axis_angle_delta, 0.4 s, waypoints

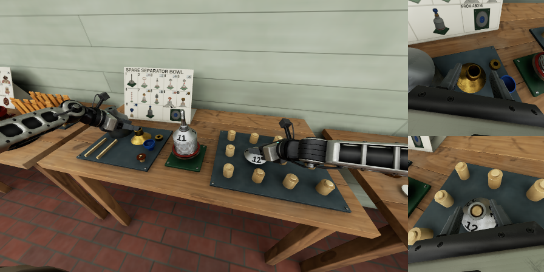R 560 -102 57, 62 45 -64, 59 -81 0, 57. L 544 458 91, 67 -35 -65, -46 -89 1, 60. Camera 123 20 444, 75 18 -63, 23 -97 0

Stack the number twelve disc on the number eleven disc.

right position: 0.0 0.0 0.0; rotation: -0.27 0.96 -0.12 0.4; gripper: 1.7
left position: 0.0 0.0 0.0
